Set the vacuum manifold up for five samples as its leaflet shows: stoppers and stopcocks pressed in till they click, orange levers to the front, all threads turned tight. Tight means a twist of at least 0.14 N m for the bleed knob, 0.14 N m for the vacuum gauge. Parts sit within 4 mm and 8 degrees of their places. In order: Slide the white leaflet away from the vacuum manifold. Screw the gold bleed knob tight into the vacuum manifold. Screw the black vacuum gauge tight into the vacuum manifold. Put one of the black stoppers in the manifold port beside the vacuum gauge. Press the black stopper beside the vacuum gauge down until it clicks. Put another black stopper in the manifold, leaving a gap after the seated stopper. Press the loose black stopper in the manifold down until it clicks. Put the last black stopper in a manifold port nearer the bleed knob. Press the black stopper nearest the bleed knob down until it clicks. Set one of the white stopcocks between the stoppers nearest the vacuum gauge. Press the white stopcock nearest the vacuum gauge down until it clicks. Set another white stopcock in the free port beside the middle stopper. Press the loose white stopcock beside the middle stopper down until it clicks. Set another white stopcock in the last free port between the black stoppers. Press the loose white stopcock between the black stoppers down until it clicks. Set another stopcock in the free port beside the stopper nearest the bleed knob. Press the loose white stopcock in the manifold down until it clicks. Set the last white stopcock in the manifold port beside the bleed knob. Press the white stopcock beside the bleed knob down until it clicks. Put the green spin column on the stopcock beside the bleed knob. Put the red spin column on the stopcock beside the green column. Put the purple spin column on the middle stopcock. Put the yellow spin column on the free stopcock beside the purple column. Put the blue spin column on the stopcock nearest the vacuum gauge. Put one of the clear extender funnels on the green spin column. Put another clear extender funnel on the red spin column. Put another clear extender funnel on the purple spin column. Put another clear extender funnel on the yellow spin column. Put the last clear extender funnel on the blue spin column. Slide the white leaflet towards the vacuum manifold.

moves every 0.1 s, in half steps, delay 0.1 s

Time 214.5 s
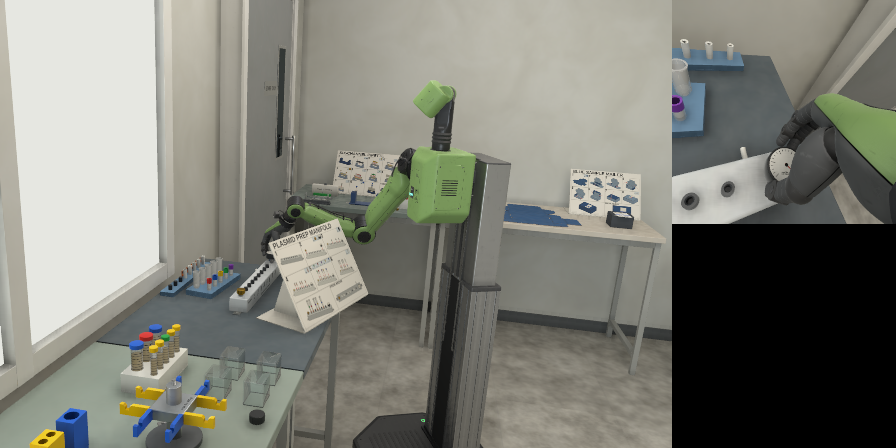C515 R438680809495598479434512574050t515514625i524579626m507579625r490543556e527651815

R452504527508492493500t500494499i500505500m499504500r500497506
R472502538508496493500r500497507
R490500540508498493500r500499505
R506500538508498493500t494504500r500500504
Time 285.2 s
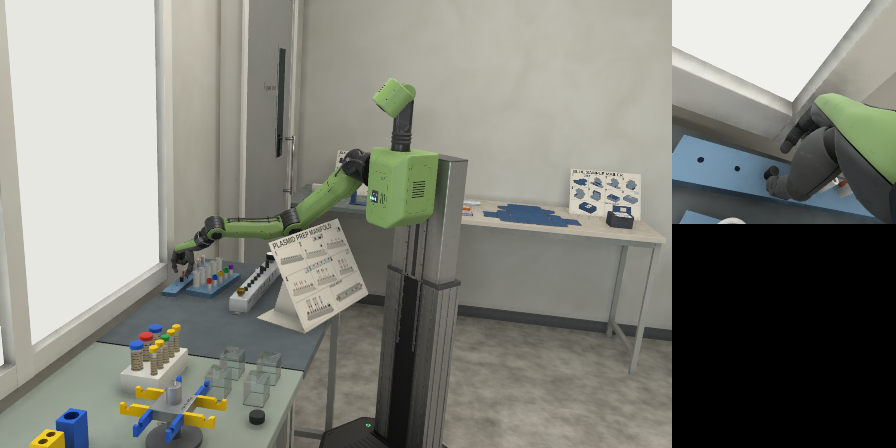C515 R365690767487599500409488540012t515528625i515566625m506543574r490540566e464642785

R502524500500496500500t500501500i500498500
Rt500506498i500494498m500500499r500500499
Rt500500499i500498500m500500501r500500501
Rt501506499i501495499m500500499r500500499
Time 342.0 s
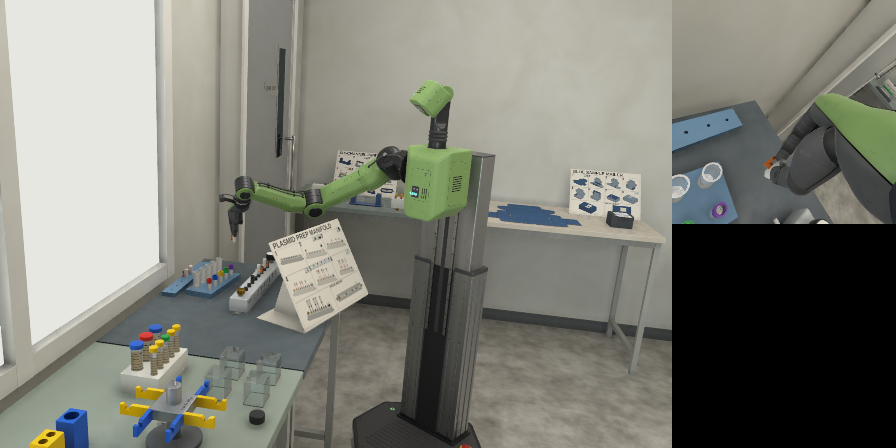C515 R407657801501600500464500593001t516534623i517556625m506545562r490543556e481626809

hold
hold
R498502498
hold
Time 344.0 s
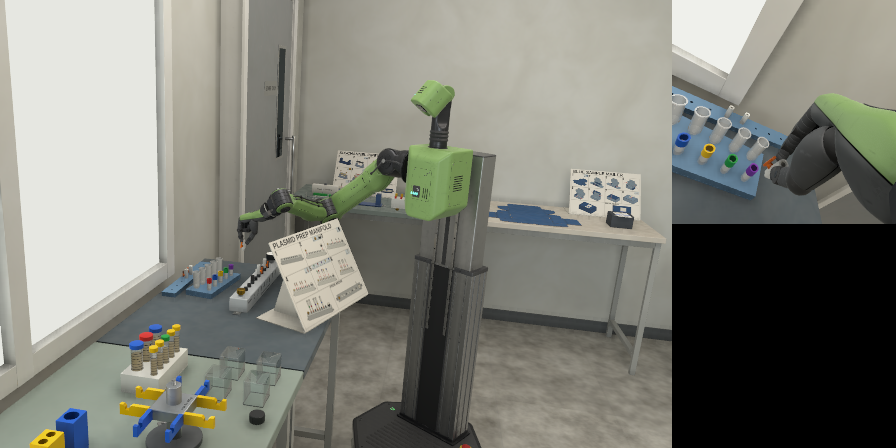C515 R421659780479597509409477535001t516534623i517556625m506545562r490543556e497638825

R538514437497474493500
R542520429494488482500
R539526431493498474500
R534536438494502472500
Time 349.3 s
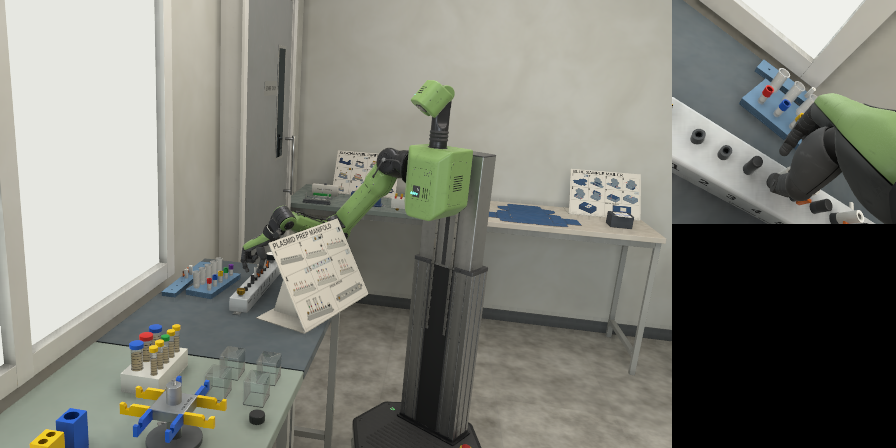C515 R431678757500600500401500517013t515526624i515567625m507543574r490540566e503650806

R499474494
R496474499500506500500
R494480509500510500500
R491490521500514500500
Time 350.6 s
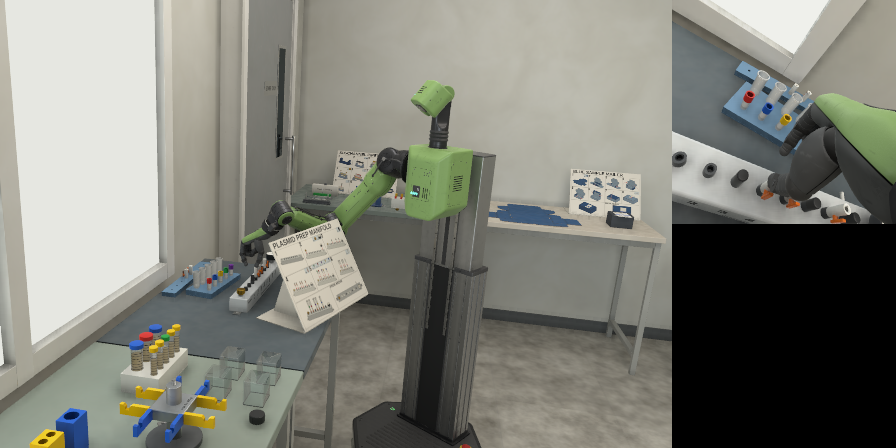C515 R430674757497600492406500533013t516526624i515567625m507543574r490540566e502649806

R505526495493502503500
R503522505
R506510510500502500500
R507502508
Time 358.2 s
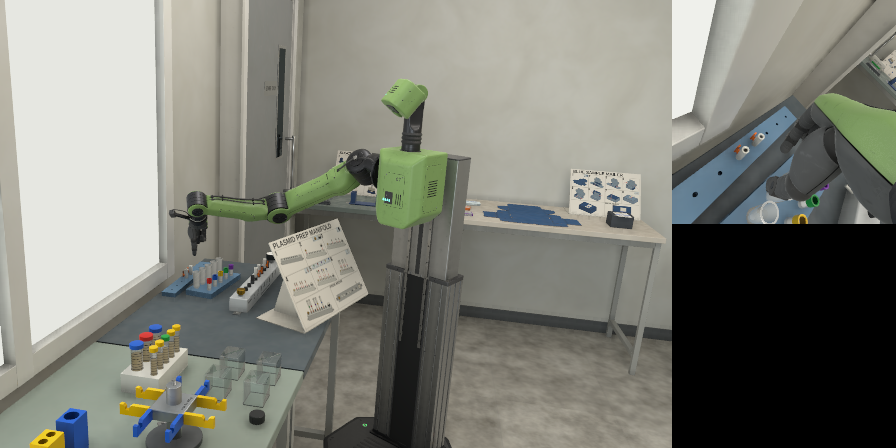C515 R376668770501600500485500599020t515522625i515571625m507543574r490540566e450624770

R478540546
R476544554500496500500
R478542554500492500500
R480538548499488502500
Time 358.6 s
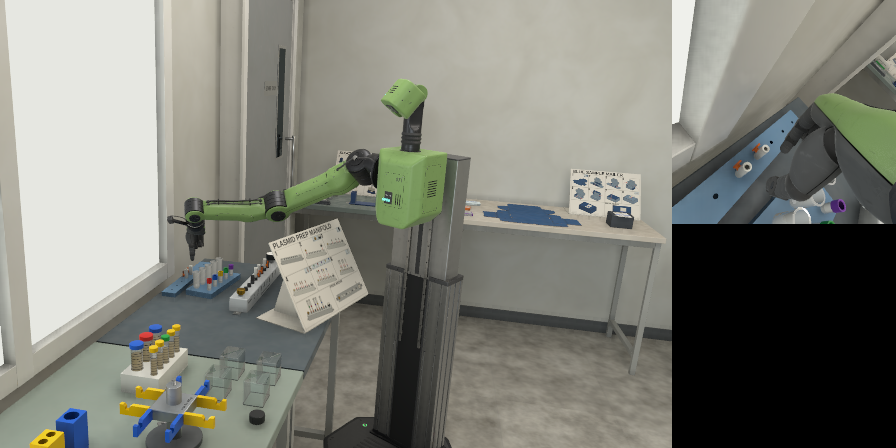C515 R372677781501600499482501598019t515522625i515571625m507543574r490540566e449622771

R483532539501488502500
R487526530501488502500
R493514519500492500500
hold
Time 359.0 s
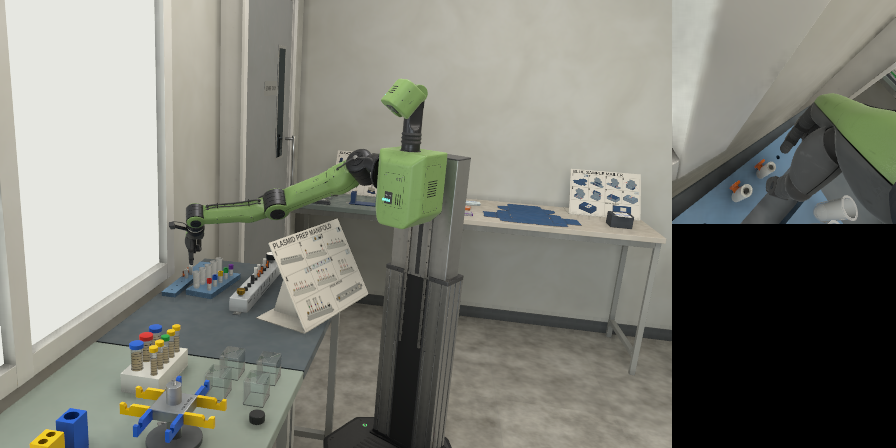C515 R369683788501600500475501597019t515522625i515571625m507543574r490540566e448621771

hold
hold
hold
R499516496500492500500t500505500i500496500
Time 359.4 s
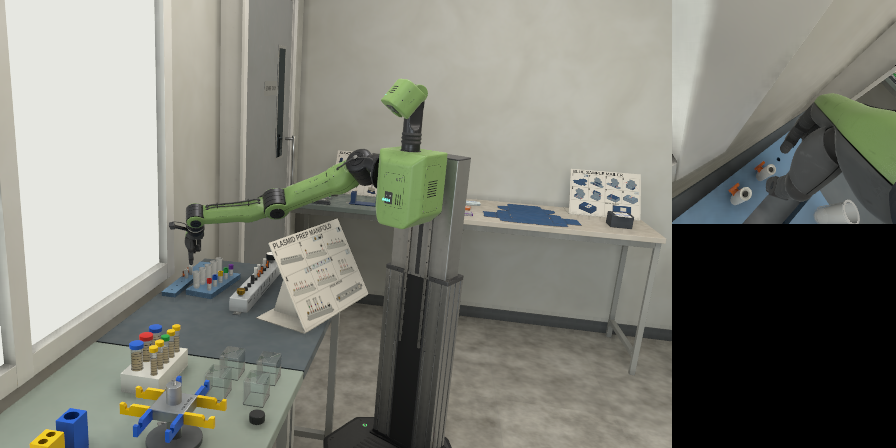C515 R369682788501600500474501597020t515522625i515571625m507543574r490540566e448621771

R498532493500486500500t499513500i500488500
R499532496500486500500t499513500i500488500
R501524498500490500500t500503499i500497499
R500512500t501508498i501493498m500500499r500500499
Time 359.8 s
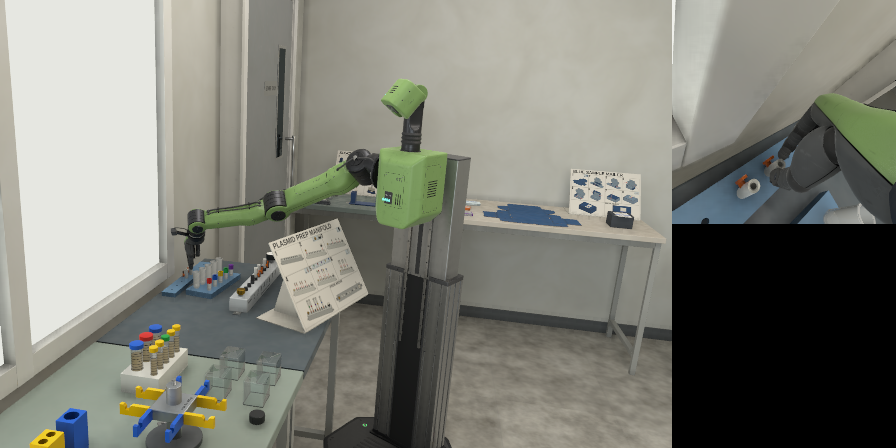C515 R368688787501600500466501594003t515534625i515560626m507543574r490540566e449623771

Rt500503499i500497499m499500500r499500500
Rt501508499i501492499m500500499r500500499
Rt501511497i502489497m500500497r500500497
Rt501513496i502487496
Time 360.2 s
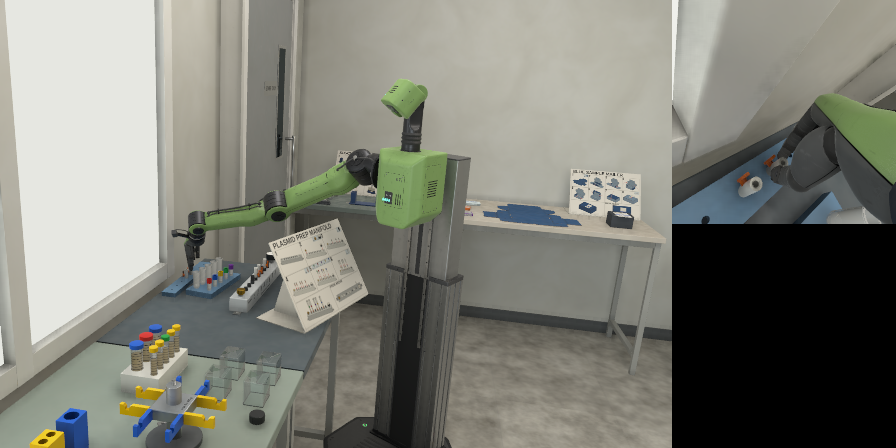C515 R368689787501600500465501594000t515536624i516559625m506543573r490540565e449623771

Ri502487495m500500497r500500497
Rm500500497r500500497
R501498498t502513496m500500497
R501484498500506500500i502488496m500500497r500500497
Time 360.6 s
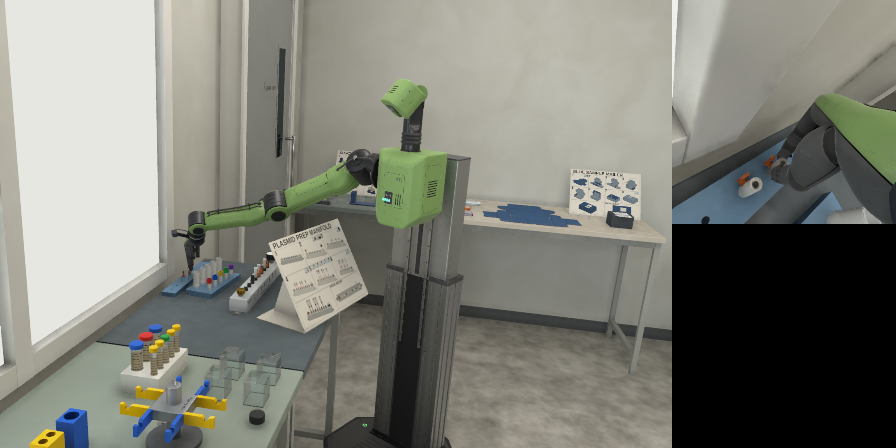C515 R368689787501600500465501594000t514536624i516558625m507544569r490540561e449623771

R501466498500510500500
R499450489500512500500m500500497r500501497
R500442477500508500500
R500432458500500500500
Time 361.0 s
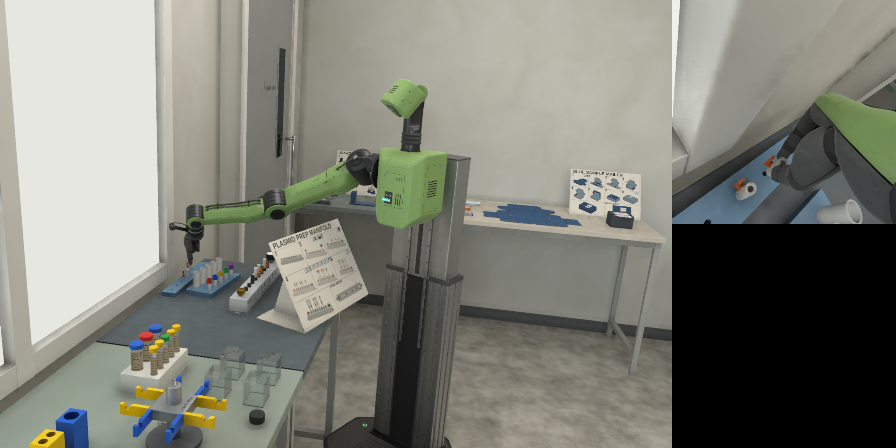C515 R368679784501600500472501596000t515536624i516558625m507544566r490541557e449621771

R499428439500488500500m500501498r500501499
R498430429500478500500
R499438425500470500500
R498444427500466500500
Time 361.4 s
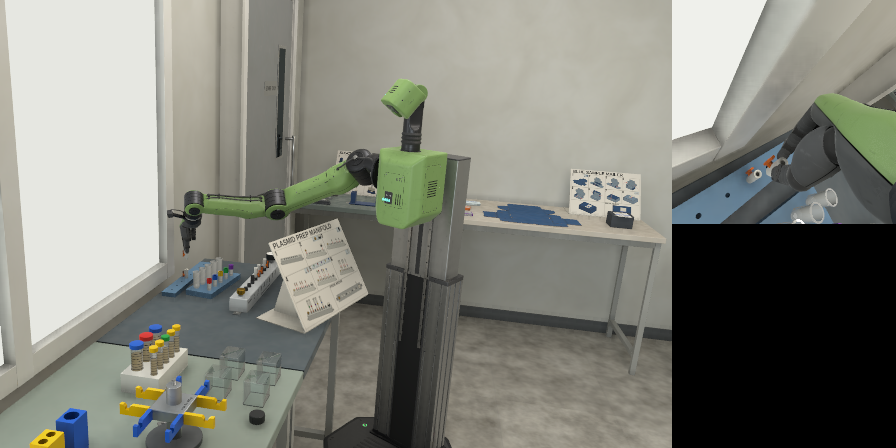C515 R368664770500600500459500591000t515536624i516558625m507545564r490542556e449622771

R497452430500464500500
R496456434500464500500
R495458436498466499500
R495458436498466499500
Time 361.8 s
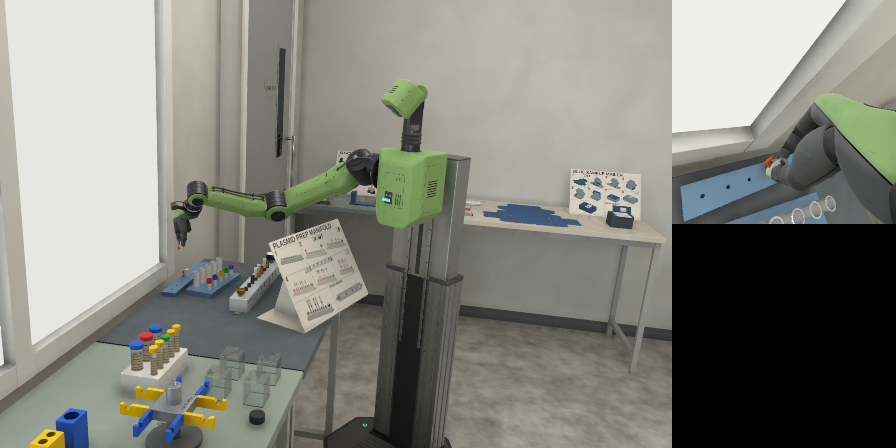C515 R367655756500600500436500577000t515536624i516558625m507545564r490542556e449622768

R496460434500466500500
R498462435500464500500
R496460434500466500500
R497460432500466500500
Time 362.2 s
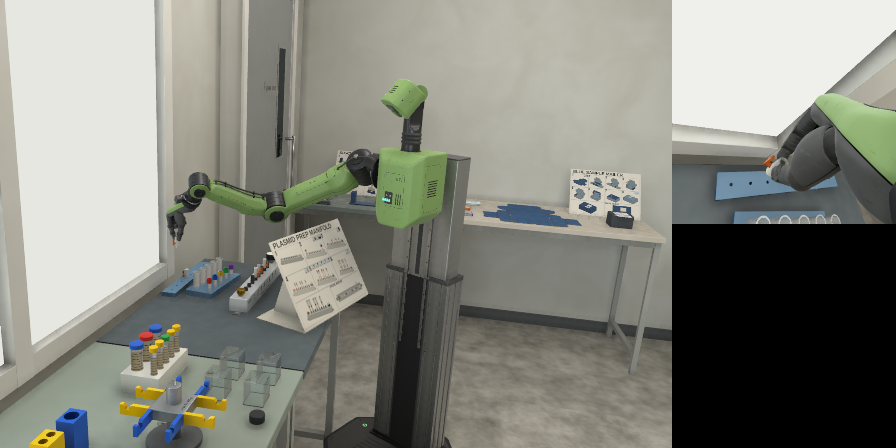C515 R366646743500600500419500558000t515536624i516558625m507545564r490542556e448621763

R497458430500464500500
R497458430500464500500
R495458430498466499500
R496458428498466499500
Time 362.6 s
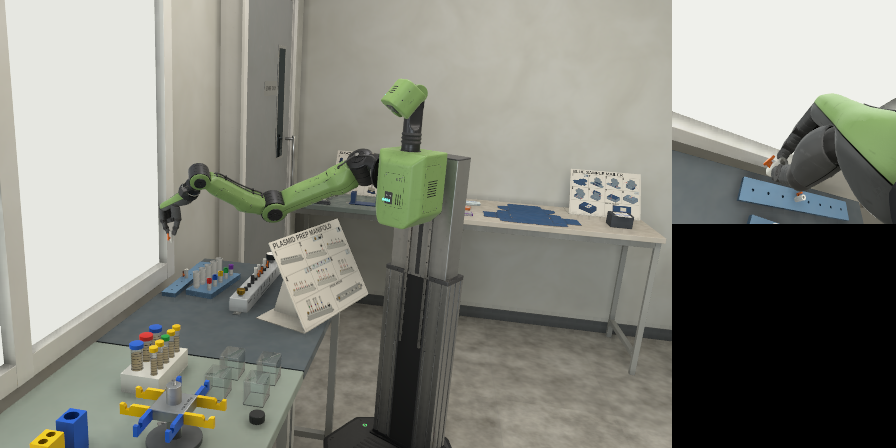C515 R365637728501600500406501535000t515536624i516558625m507545564r490542556e447619754

R496456426500466500500
R498456427499466502500
R498460435499470502500
R497474460500482500500t503513496m500500499r500501499
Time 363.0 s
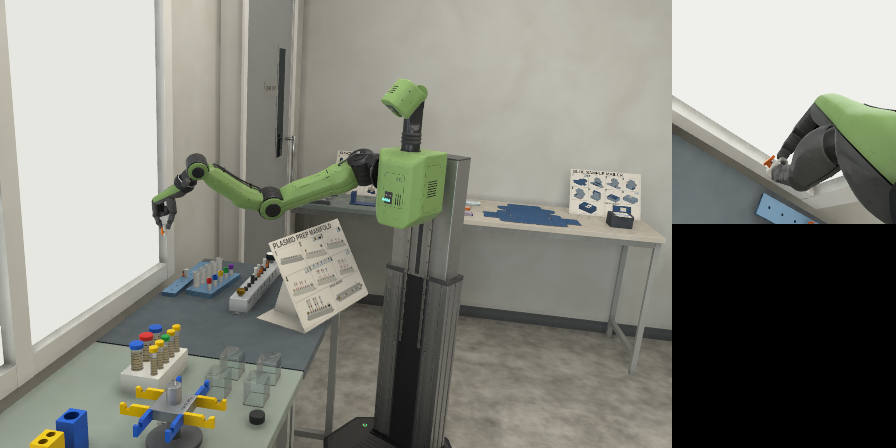C515 R365628713500600500401500511000t515536624i516558625m507545564r490542556e446613745

hold
hold
R500500500
hold
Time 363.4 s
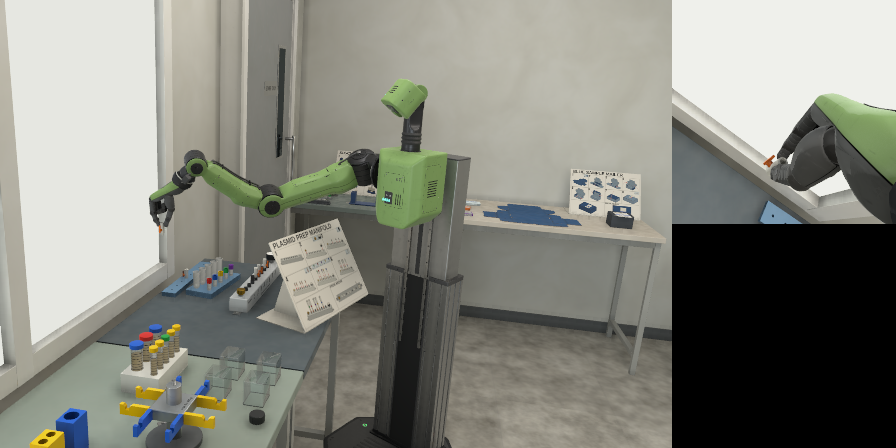C515 R364627711500600500400500509000t515536624i516558625m507545563r490543556e446612743

hold
R501500498500500500500
R501500498
hold
hold
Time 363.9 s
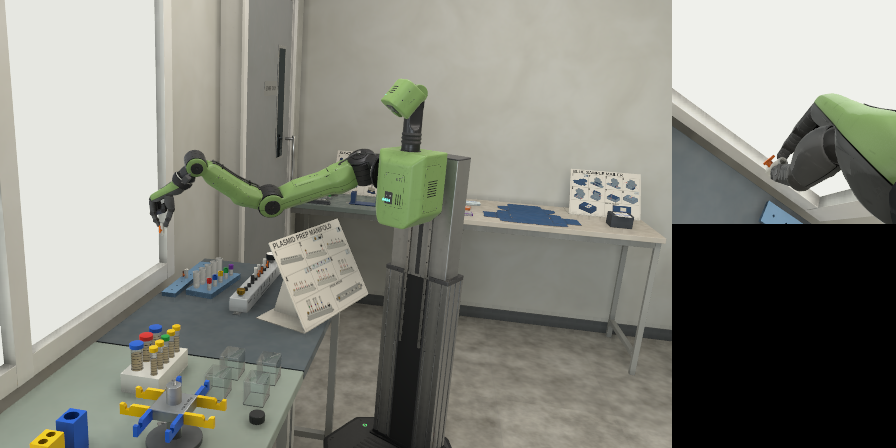C515 R365627711500600500400500509000t515536624i516558625m507545563r490543556e446612743

B500500495
B500500482
B500500467
R500498506 B500500461
B500500471
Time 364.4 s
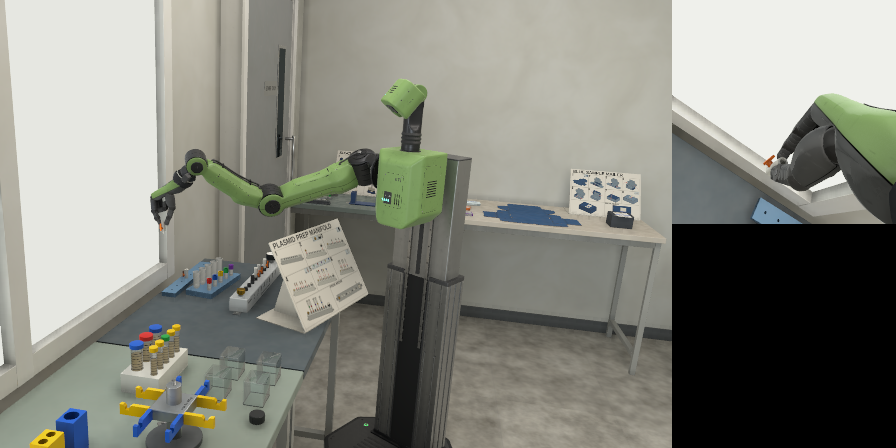C515 R363627724500600500401500515000t515536624i516558625m507545563r490543556e446612753

R500500498 B498500490
B493500508
B486500522
R504496499 B478499534
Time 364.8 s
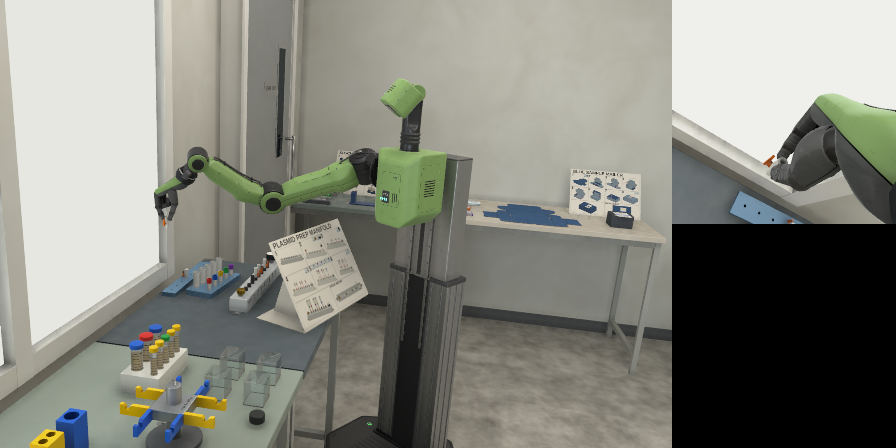C515 R363627729501600500401501517000t515536624i516558625m507545563r490543556e448612754

R505496503 B469499544
B462498552
R504498501 B456498560
R503498497 B451497568
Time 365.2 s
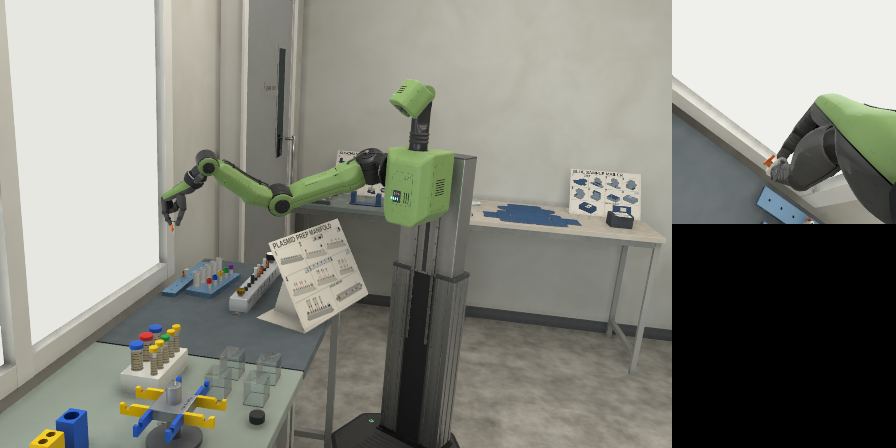C515 R377627711501600500400501503000t515536624i516558625m507545563r490543556e458612747

B447497573
B445496577
R501498503500500500500 B444496578
B444496578
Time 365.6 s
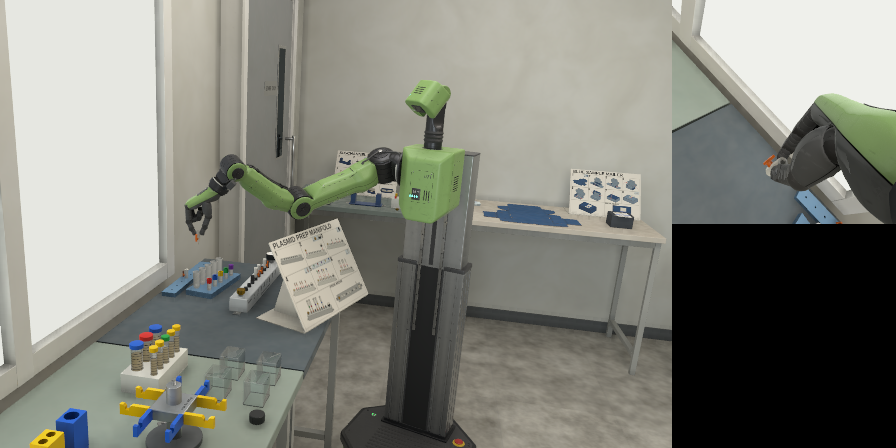C515 R405627688501600500402501481000t515536624i516558625m507545563r490543556e476612740

B445496575
B448496572
B452497566
B458497558
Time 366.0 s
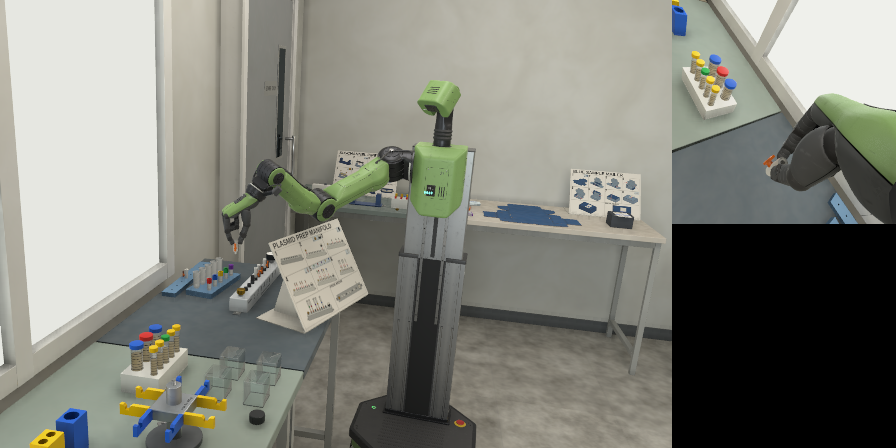C515 R437627671501600500409501459000t515536624i516558625m507545563r490543556e494612738

B464498550
R497502497 B471498540
B479499529
B487499517
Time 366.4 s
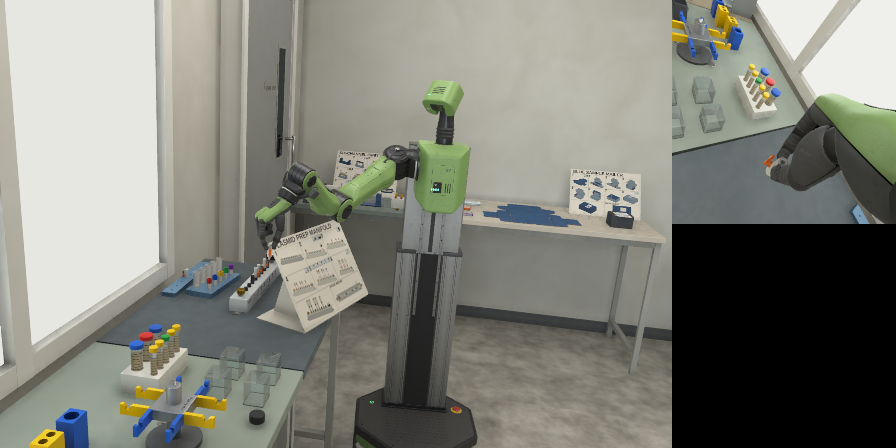C515 R459627664500600500415500447000t515536624i516558625m507545563r490543556e504612739

R496502498
B499499493
B501499477
R498500501 B501499461
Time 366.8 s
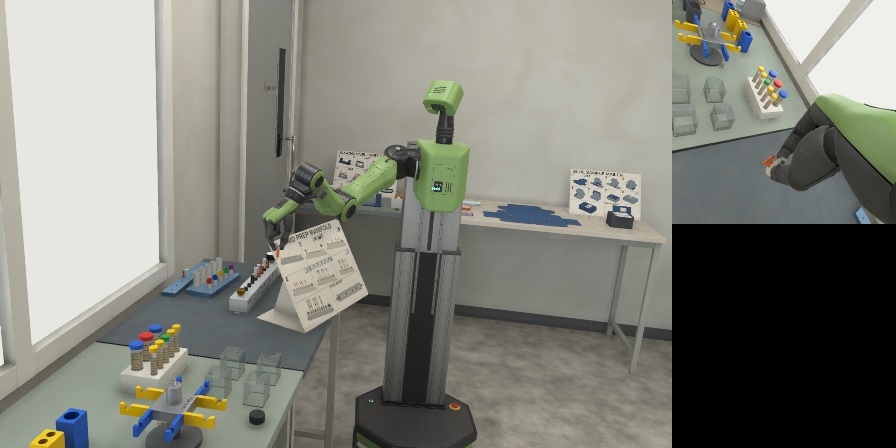C515 R459627666500600501415501447000t515536624i516558625m507545563r490543556e503612742

R496498505 B500499448
R497498505 B499499438
B500499431
B500499428
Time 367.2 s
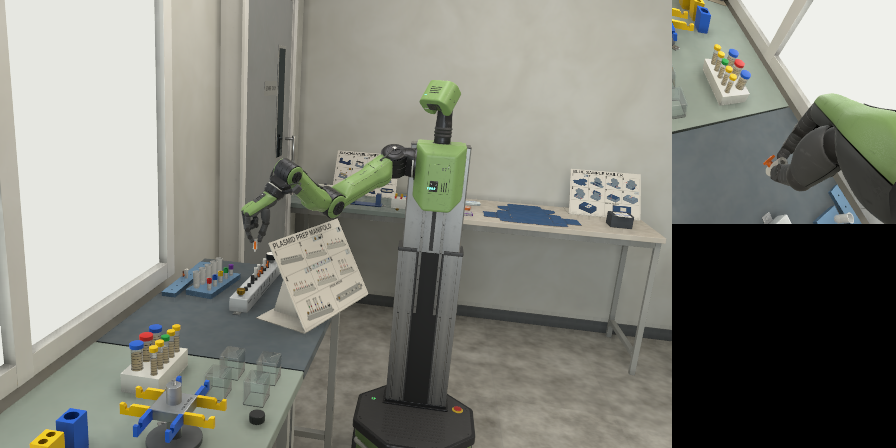C515 R435627692500600501408501461000t515536624i516558625m507545563r490543556e491612760

R500500500500500500500 B500499430
B500499435
B500499444
B499499456
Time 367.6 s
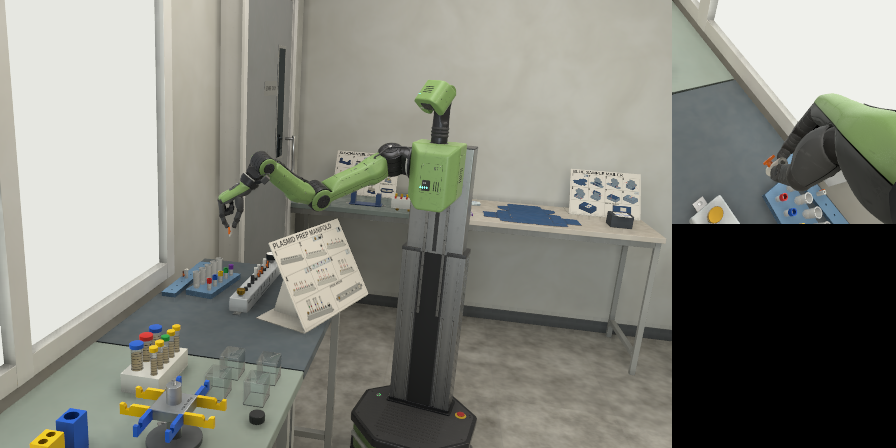C515 R413627727501600500402501481000t515536624i516558625m507545563r490543556e482612782

R502500497t501512496i502487496 B499499471
R505500496 B499499486
R505500496
hold
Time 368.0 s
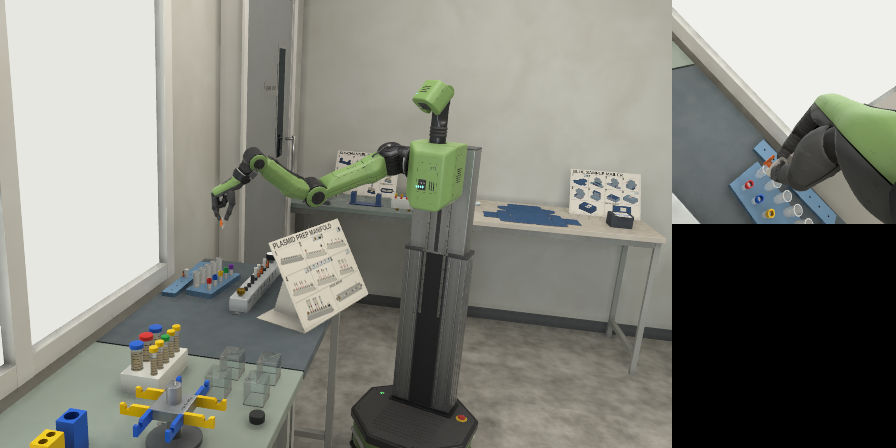C515 R407627741501600500401501488000t515536624i516558626m507545563r490543556e480612789

R501500498
hold
hold
R512522499500502504500 B500500500
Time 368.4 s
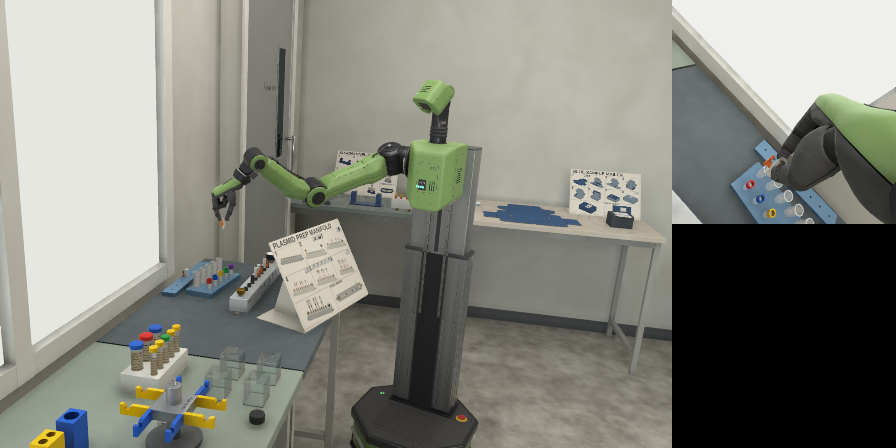C515 R407627740501600500401501488000t515536624i516558626m507545563r490543556e480612788

R525546500500502509500
R534562500498496517500
R536564501497490523500
R539566503496484525500
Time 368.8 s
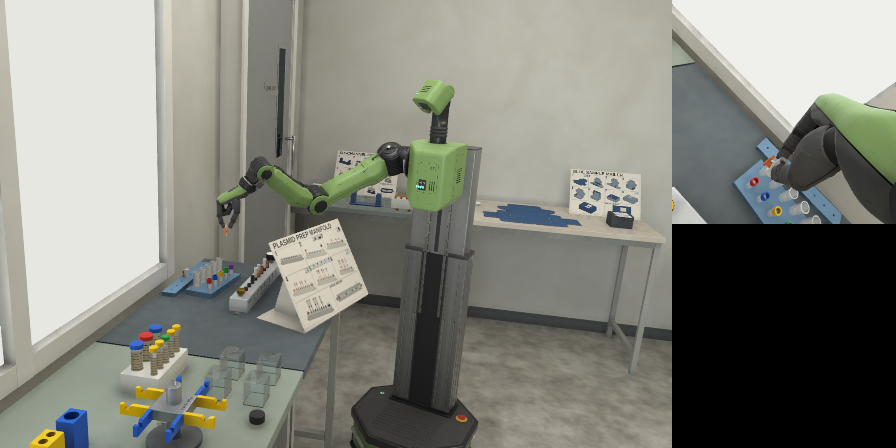C515 R413639740489599499402489485000t515536624i516558626m507545563r490543556e485626797

R539566503495482522500
R540574501496486512500
R541582499499494497500
R536578496504504484500
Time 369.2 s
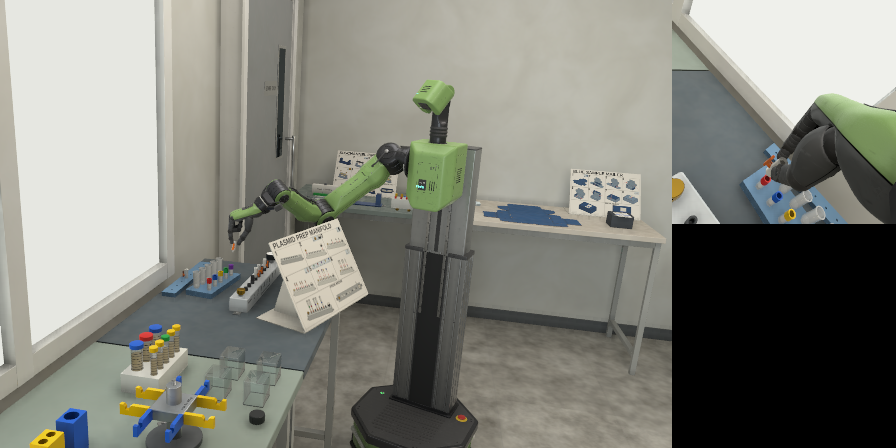C515 R420652741479598495405479477000t515536624i516558626m507545563r490543556e491639808

R530568495506512476500
R527560496504514475500
R526556498505514478500
R522548500504508484500
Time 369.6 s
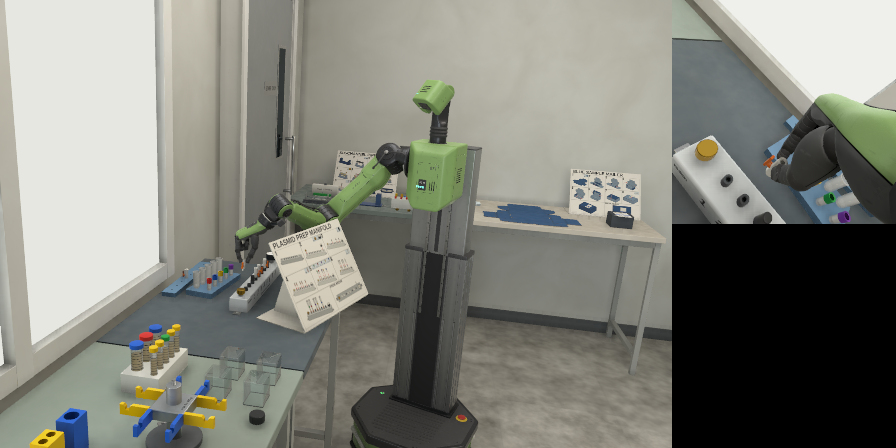C515 R427667741495600499401495484000t515536624i516558626m507545563r490543556e495641804

R519538499
R511522501499500497500
R504506500
hold
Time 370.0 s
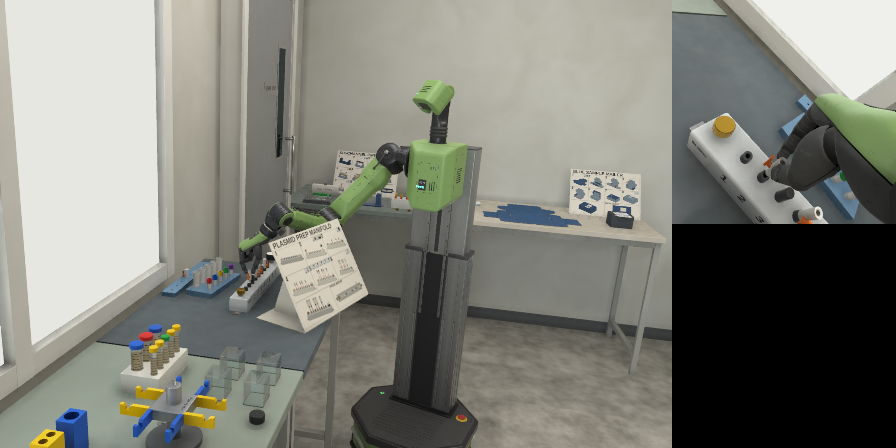C515 R431673741500600500401500486000t515536624i516558626m507545563r490543556e496643804

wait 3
R499500502
R499500502500500500500
hold
hold
R501500503
R502500505i503486495
R503502504
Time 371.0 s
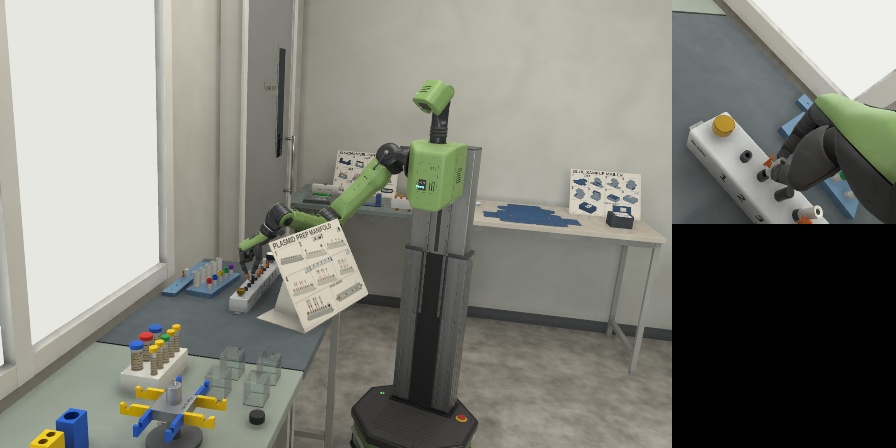C515 R431674741500600500401500486000t515536624i516558626m507545563r490543556e496643804

R502506501500500500500
R500508500
R500510500
R500510500
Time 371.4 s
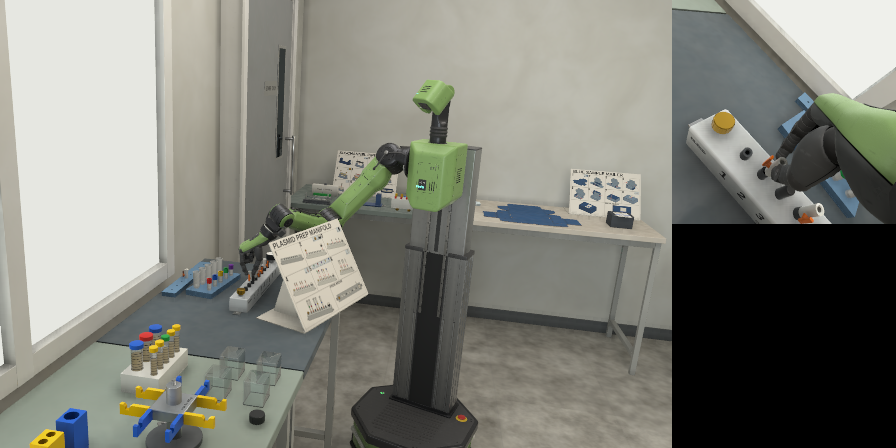C515 R431675742500600500401500486000t515536624i517558626m507545563r490543556e497644805

R502508501500498500500
R502508501
Rt503512496
hold
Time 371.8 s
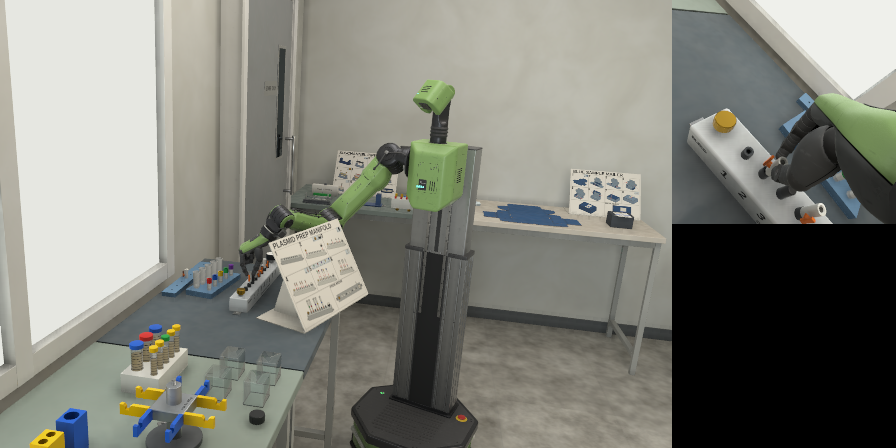C515 R431675742500600500401500486000t515536624i517558626m507545563r490543556e497644805

hold
R500500500501502498500
R502494501
R500488500
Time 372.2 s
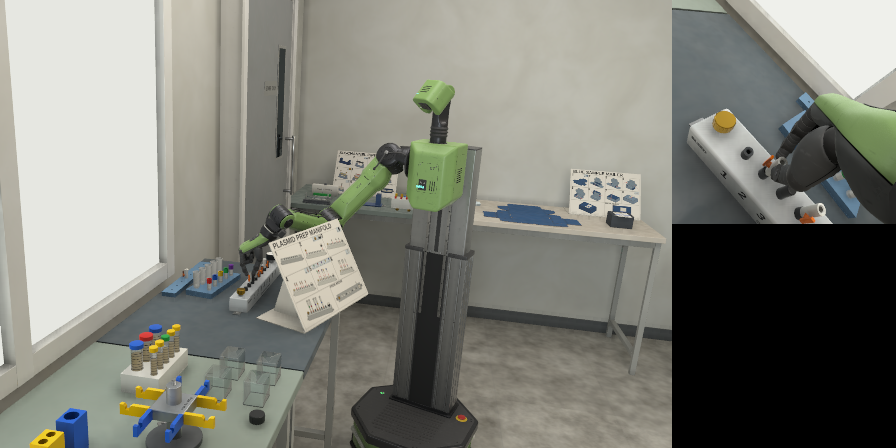C515 R431675742500600500401500486000t515536624i517558626m507545563r490543556e497644805

R500484500500502500500
R500488500
hold
hold
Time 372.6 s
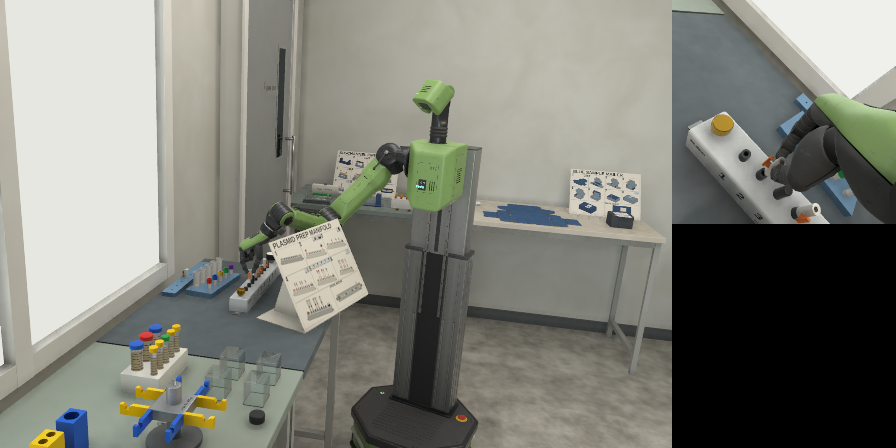C515 R431673742500600500401500487000t515536624i517558626m507545563r490543556e496643804

hold
R498500499t504512496
R498502499
R498504499
R500506500
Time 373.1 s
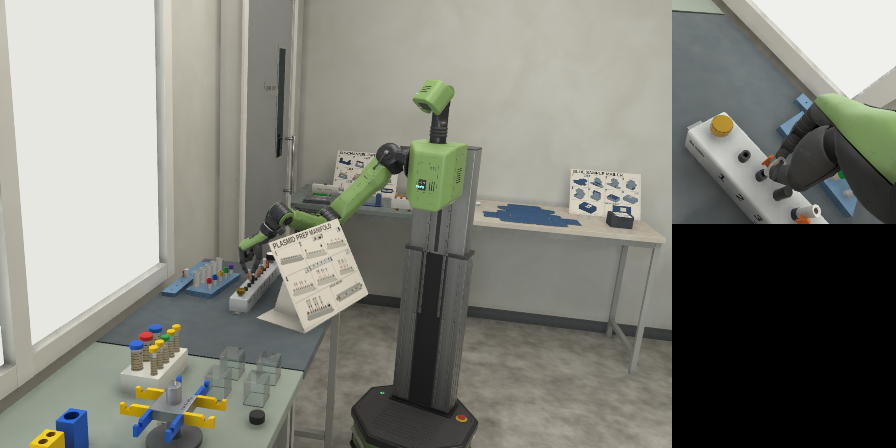C515 R430673741501600500401501487001t517536624i517558626m507545563r490543556e496643804

R500508500500498500500
R502510501
R502510501
R504508500t501512496
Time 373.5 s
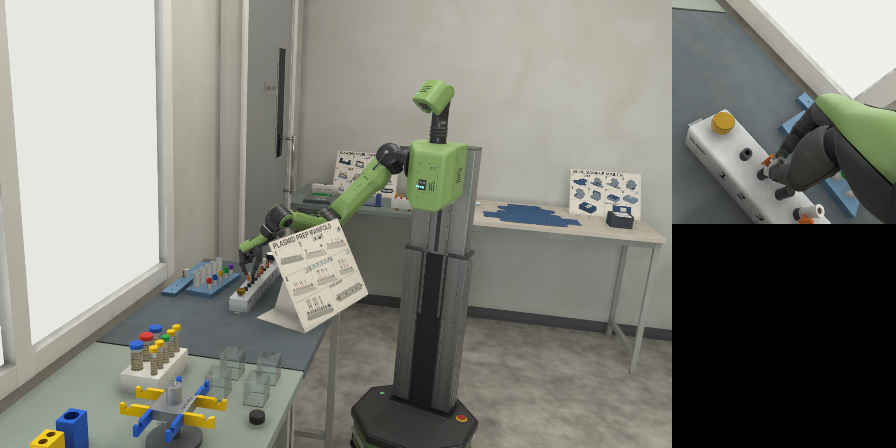C515 R430675742500600500401500486001t518536624i517558626m507545563r490543556e497644804

hold
hold
hold
R500502500t500506498i500493497
R500504500500498500500t501500500i500499500
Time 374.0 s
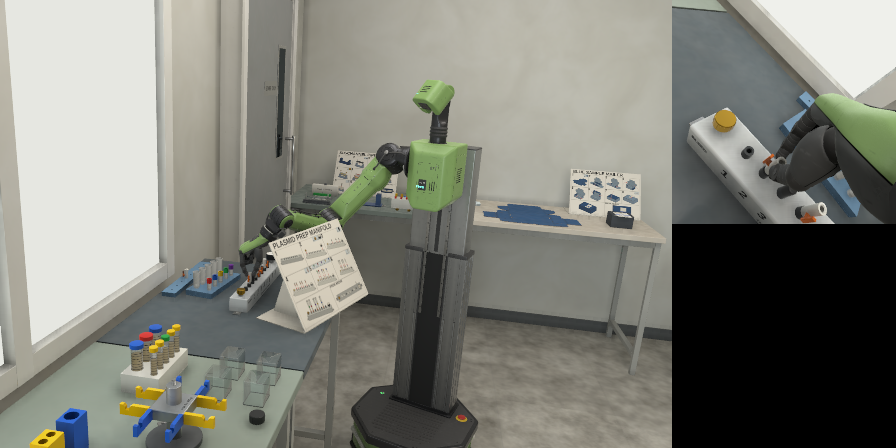C515 R431676742500600500401500486001t517536624i517558626m507545563r490543556e497644805

Rt500499500i500502500
R500498500500500500500t500498500i500503500
R500490500t500497500i500504500
R501482498498504499500t499493500i499508500m500499503r500499502
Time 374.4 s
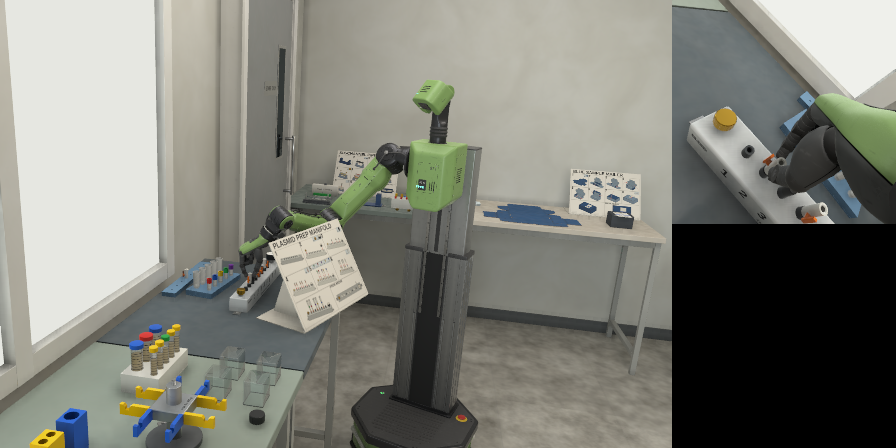C515 R431676742500600501401500486004t517533625i517560626m507545563r490543556e497644805

R501486498494510499500i499506500m500499506r500498506
R502496496487516500500t499496500i499504500r500498508
R502502496484518501500t499498500i499501500m500500506r500498506
R502504496484516501500t499499500m500500506r500499504
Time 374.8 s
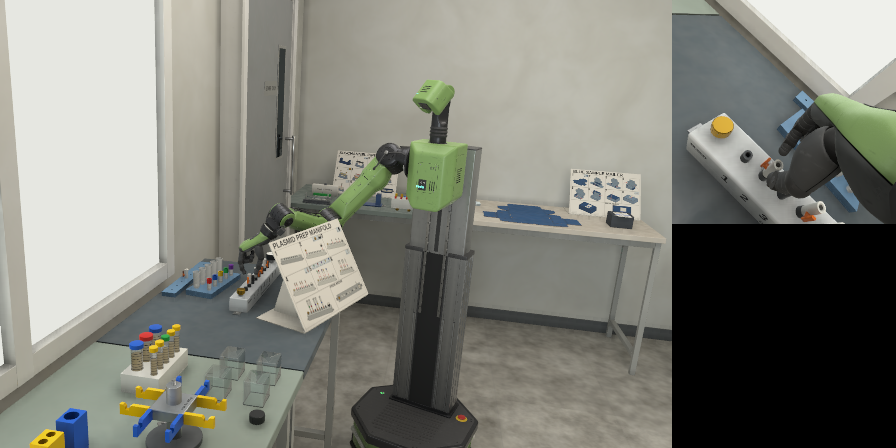C515 R431674741500600494400500494013t516527625i516567626m507544568r490541562e497644805

R503514499r500500503
R504524500r500500502
R507518495500496500500
R513508489500494500500
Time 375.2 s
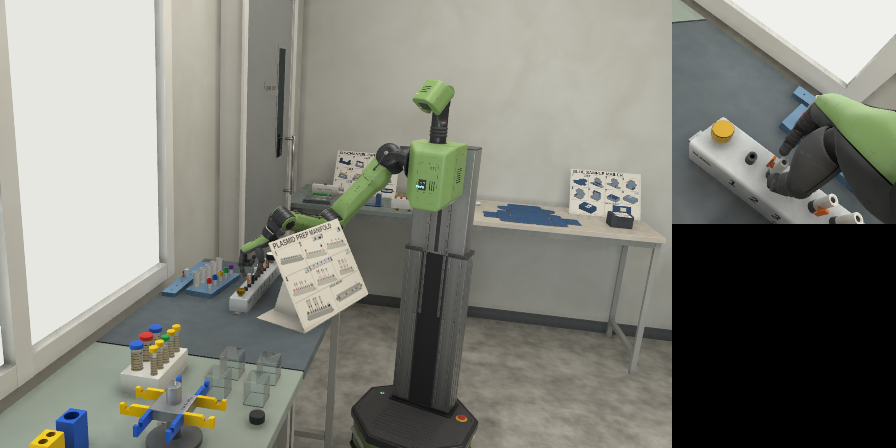C515 R432677740500599488400500499014t516526625i515567626m507543574r490540566e498645807

R515502488500492500500
R517500489500494500500
R517500493500494500500
R516498495
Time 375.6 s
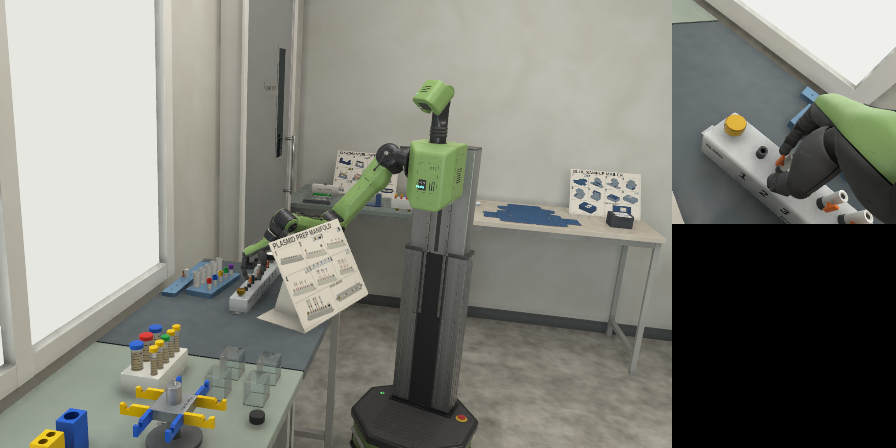C515 R435678738501599488400500495014t516526625i515567626m507543574r490540566e500647806

R509486496
R492474494500502500500
R453480491500506500500
R422496493500508500500
